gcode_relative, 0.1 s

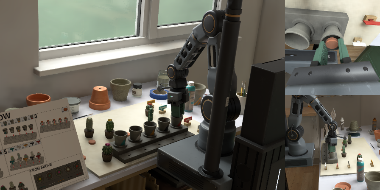R 330 -63 115, -11 -3 -99, 28 -96 0, 28. Base. Camera -858 1238 846, 69 -63 -35, -65 -75 7

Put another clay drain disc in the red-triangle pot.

G91 G1 X0.0 Y0.0 Z0.0 A0.0 B0.0 C0.0 S39.3
